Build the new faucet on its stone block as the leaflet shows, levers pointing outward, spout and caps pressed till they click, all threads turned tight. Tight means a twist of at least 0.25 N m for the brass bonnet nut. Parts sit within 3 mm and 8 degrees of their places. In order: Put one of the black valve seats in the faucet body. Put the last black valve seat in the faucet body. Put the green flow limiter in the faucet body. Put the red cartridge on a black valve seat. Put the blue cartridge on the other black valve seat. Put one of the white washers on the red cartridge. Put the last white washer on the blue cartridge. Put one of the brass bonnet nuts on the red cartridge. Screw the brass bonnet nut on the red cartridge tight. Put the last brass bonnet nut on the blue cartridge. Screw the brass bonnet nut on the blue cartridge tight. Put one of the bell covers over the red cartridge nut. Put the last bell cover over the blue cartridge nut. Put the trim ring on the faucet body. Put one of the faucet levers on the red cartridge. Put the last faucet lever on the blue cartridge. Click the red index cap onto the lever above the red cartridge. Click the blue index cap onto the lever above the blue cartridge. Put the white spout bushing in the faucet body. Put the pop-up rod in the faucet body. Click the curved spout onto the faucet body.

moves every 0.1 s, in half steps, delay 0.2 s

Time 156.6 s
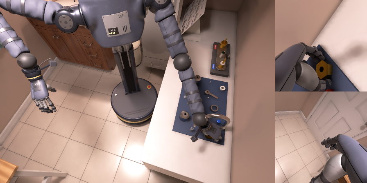C561 R377675336500600500522500402096t515488623i521606624m504606625r487607622l472604602e334578411 L589749306509598515414499552048t515485625i524422626m506422625r490460566l479461560e547671385

Lt499496500i500506500m500505500
Lt499495500i500500499m500505500
Lt500497499i500503499m500501499
Lt501490498i499506499m500503499r500500498l500500498
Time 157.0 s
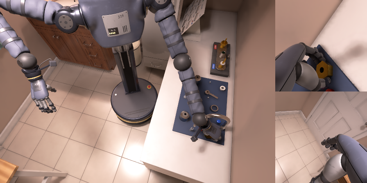C561 R377675336500600500522500402096t515488623i521606624m504606625r487607622l472604602e334578411 L589749306509598515414499552039t515481625i524428626m506427625r490460566l479461560e547671385

Lt502484497i499509499m500507498r500500497l500500497
Lt502482496i499509498m500508497l501500497
Lt502482496i499510498m499509497r500500497l501499497
Lt502482496r500500497
Ll500500498
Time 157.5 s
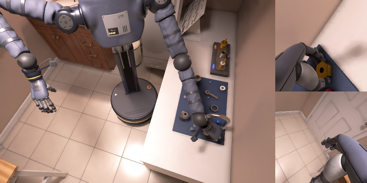C561 R377675336500600500522500402096t515488623i521606624m504606625r487607622l472604602e334578411 L589749306509598515414499552036t515480624i524429625m507429625r491460563l479461557e547671385

Lm500508498r500500497l500500498
hold
Lt501482496r499499497l500499498
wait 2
Lr500499499l500499499
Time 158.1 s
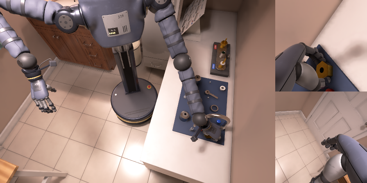C561 R377675336500600500522500402096t515488623i521606624m504606625r487607622l472604602e334578411 L589749306509598515414499552036t515480624i524429625m506429625r490460558l479460553e547671385

hold
hold
Lr500499499l500499499
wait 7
L500484500
L500464500
L502436500
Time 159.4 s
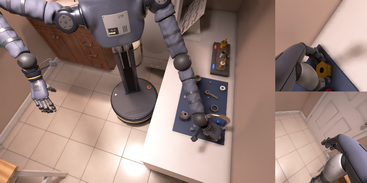C561 R377675336500600500522500402096t515488623i521606624m504606625r487607622l472604602e334578411 L589748306509598515414499552036t515480624i524429625m506429625r490458556l478458551e547671385

L500412502
L500396500e535500524
L500392500e533492514
L500390500500500500500e528486507
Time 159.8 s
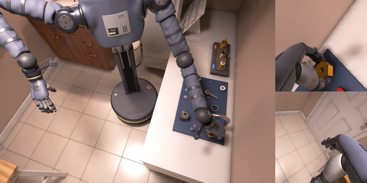C561 R377675336500600500522500402096t515488623i521606624m504606625r487607622l472604602e334578411 L589733306509599515414500552036t515480624i524429626m506429625r490458556l478458551e551673390

L502390504
L507392518
L512398533
L519412553
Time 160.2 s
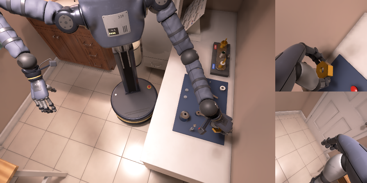C561 R377675336500600500522500402096t515488623i521606624m504606625r487607622l472604602e334578411 L589710306509599514414500552036t515480624i524429626m506429625r490458556l478458551e557671393

L526428573
L534450588
L537470598
L539486602e545506592
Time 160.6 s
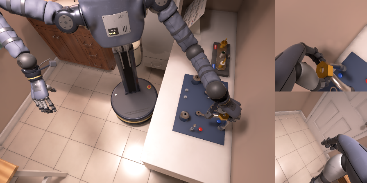C561 R377675336500600500522500402096t515488623i521606624m504606625r487607622l472604602e334578411 L594692319509599514414500552036t515480624i524429626m506429625r490458556l478458551e565670400

L539494604
L539498604
L537500602
L537498602
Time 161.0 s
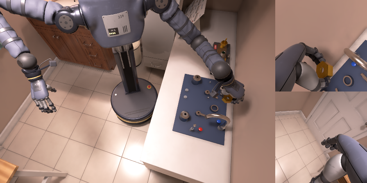C561 R377675336500600500522500402096t515488623i521606624m504606625r487607622l472604602e334578411 L602689341509599514414500552036t515480624i524429626m506429625r490458556l478458551e575672419

L537498602
L537498602
L537498602
L539498604
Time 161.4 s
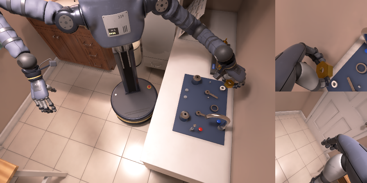C561 R377675336500600500522500402096t515488623i521606624m504606625r487607622l472604602e334578411 L610689363509599514414500552036t515480624i524429626m506429625r490458556l478458551e579671441

L539498604
L537498604
L537498602
L537498602
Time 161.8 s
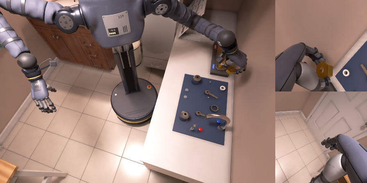C561 R377675336500600500522500402096t515488623i521606624m504606625r487607622l472604602e334578411 L618689385509599514415500552036t515480624i524429626m506429625r490458556l478458551e576670462

L539500602
L539504602
L535512600e455498552
L530526586e458500544
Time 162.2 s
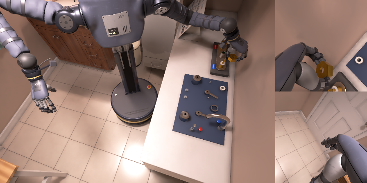C561 R377675336500600500522500402096t515488623i521606624m504606625r487607622l472604602e334578411 L627689407509599514414500552036t515480624i524429626m506429625r490458556l478458551e566671477

L526542571
L519556553
L516566541
L509574526
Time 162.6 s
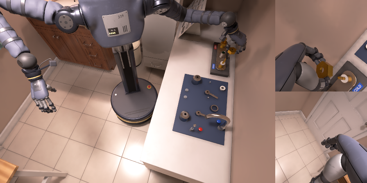C561 R377675336500600500522500402096t515488623i521606624m504606625r487607622l472604602e334578411 L633696425509599515414500552036t515480624i524429626m506429625r490458556l478458551e557672486

L505574514
L502562506
L500544502
L498524500
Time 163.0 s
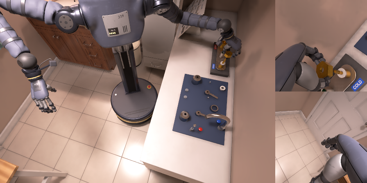C561 R377675336500600500522500402096t515488623i521606624m504606625r487607622l472604602e334578411 L635711430508599515414500552036t515480624i524429626m506429625r490458556l478458551e551675487

hold
hold
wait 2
L498506496
L498516494
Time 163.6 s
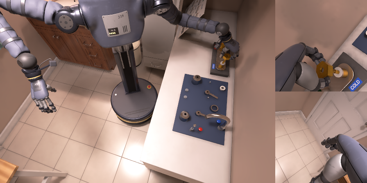C561 R377675336500600500522500402096t515488623i521606624m504606625r487607622l472604602e334578411 L635716430509599515414500552036t515480624i524429626m506429625r490458556l478458551e549677486

L498528494
L500534498
L500538502
L498538504
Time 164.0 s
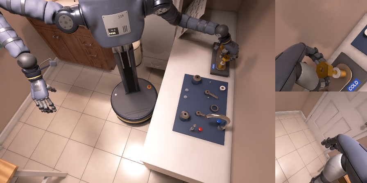C561 R377675336500600500522500402096t515488623i521606624m504606625r487607622l472604602e334578411 L635719429509599515414500552036t515480624i524429626m506429625r490458556l478458551e548678485

L500530504
L500522502
hold
hold
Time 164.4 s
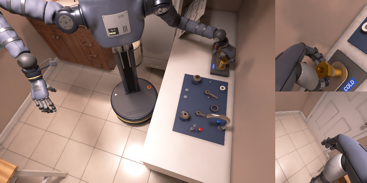C561 R377675336500600500522500402096t515488623i521606624m504606625r487607622l472604602e334578411 L635727430509599515414500552036t515480624i524429626m506429625r490458556l478458551e547680484

L500500500
hold
hold
hold
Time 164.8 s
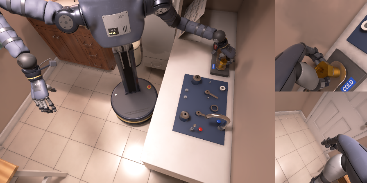C561 R377675336500600500522500402096t515488623i521606624m504606625r487607622l472604602e334578411 L635729430509599515414500552036t515480624i524429626m506429625r490458556l478458551e546680484

hold
L500502500
L500506500
L500510500
L500510502
L500510502
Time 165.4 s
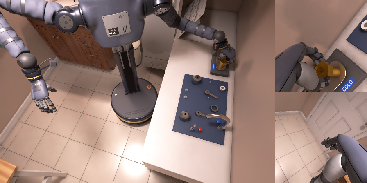C561 R377675336500600500522500402096t515488623i521606624m504606625r487607622l472604602e334578411 L635730430509599515414500552036t515480624i524429626m506429625r490458556l478458551e546680484

L500510500
L500510500
L498510500
L500500500500500500500
